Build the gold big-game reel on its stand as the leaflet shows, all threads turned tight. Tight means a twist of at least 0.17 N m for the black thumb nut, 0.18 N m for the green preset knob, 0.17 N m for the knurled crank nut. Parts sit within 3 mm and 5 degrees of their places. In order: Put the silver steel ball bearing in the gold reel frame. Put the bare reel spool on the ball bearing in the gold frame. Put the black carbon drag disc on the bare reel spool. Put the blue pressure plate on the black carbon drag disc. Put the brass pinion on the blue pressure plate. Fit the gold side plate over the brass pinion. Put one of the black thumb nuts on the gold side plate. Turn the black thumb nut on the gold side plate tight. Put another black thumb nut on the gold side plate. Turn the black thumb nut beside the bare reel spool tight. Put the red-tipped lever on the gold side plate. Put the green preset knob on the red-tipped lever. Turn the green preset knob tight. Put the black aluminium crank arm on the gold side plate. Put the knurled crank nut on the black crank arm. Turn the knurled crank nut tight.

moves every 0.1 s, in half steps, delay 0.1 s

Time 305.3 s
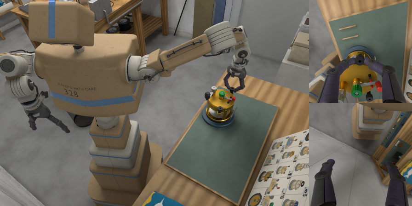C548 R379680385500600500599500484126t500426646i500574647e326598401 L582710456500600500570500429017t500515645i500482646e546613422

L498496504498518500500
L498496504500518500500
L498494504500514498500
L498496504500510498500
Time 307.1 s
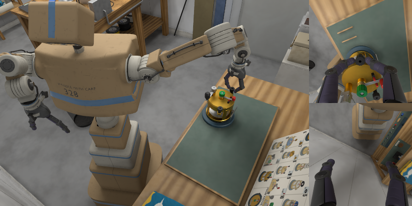C548 R379680385500600500599500484126t500426646i500574647e326598401 L582710456500600500559500420025t500520645i500478646e547613422

Lt500502500
Lt500503500i500499500
hold
Lt500502500
hold
Lt500501501
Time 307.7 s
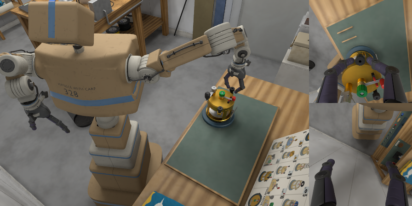C548 R378680385500600500599500484126t500426646i500574647e326598401 L582710456500600500559500419031t500524646i500476646e547613422

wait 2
L498474500
L496452498500496500500t500499499
L487438485500486498500t500499500i500501501
L473440471498472500500
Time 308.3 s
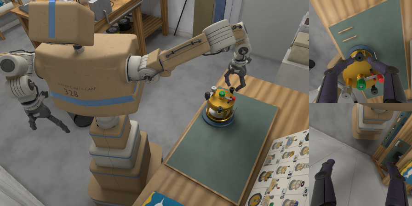C548 R379680385500600500599500484126t500426646i500574647e326598401 L582704455500600500561500421031t500524646i500476646e545611421

L462456452498456500500i500501500
L453476438500442500500
L440490417500426502500
L431496403498416502500e440470423
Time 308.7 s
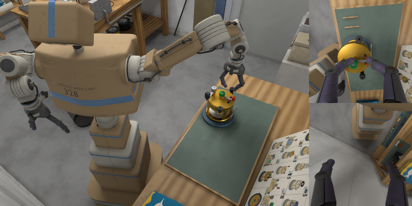C548 R378680385500600500599500484126t500426646i500574647e326598400 L574697445501600500584499445029t500523646i500477646e537601412

L434502409498420502500e448488419
L445510429498436502500e465512426
L466526456498458502500e493528446
L483542477498476500500e512532469
